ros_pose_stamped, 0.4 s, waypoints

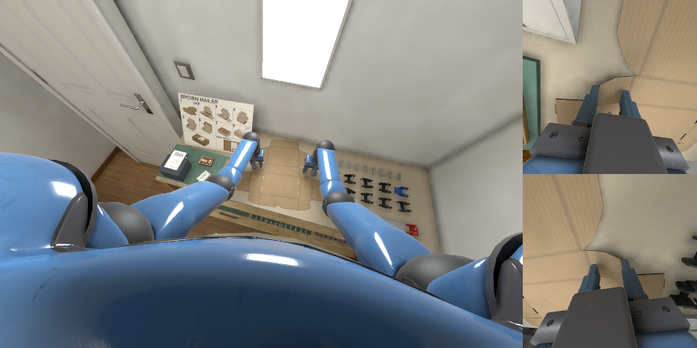R 590 -183 883, 0 10 -100, 1 -100 -10, 38. L 586 110 884, 0 -10 -99, 2 -99 10, 37. Base. Head 9 63. Camera 93 10 1751, 45 7 -89, 15 -99 0
right_pose: {position: {x: 0.5900, y: -0.1833, z: 0.8830}, orientation: {x: -0.999, y: -0.006, z: 0.000, w: 0.049}}
right_gripper: {position: 0.0380}
left_pose: {position: {x: 0.5865, y: 0.1098, z: 0.8838}, orientation: {x: 0.999, y: 0.008, z: -0.001, w: 0.051}}
left_gripper: {position: 0.0373}
base: {forward: 0.0000, left: 0.0000, turn_left: 0.000}
head: {pan: 0.151, tilt: 1.099}

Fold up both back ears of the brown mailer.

right_pose: {position: {x: 0.5884, y: -0.1474, z: 0.9150}, orientation: {x: -0.997, y: -0.005, z: -0.002, w: 0.076}}
right_gripper: {position: 0.0365}
left_pose: {position: {x: 0.5859, y: 0.0737, z: 0.9161}, orientation: {x: 0.997, y: 0.004, z: -0.001, w: 0.080}}
left_gripper: {position: 0.0357}
base: {forward: -0.0002, left: 0.0000, turn_left: 0.000}
